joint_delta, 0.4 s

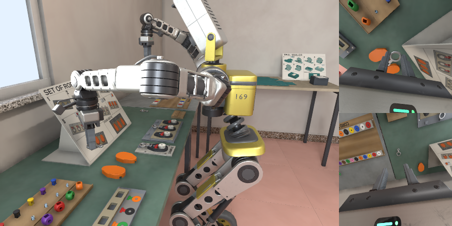R joints 144 56 -113 90 -61 113 39, 391 -329 313, 0 0 -100, 9 100 0, 44. L joints 122 61 -124 99 -76 83 69, 443 337 96, 0 0 -100, 59 -81 0, 31. Torso joints 286. Base. Camera 104 984 425, 12 -94 -31, -99 -12 0

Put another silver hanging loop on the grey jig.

L524461514698510466691470 B500500500
